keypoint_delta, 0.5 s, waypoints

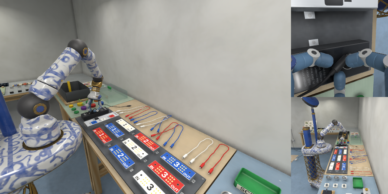R -386 486 907, -16 90 -41, -97 -23 -12, 21, tips 0 -19 133, 16 9 132, -16 10 133. Base. Camera 538, 1 37 93, 100 -1 0

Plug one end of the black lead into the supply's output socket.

R500504500500500501500500501t500499500i500500500m500501500 B500500500
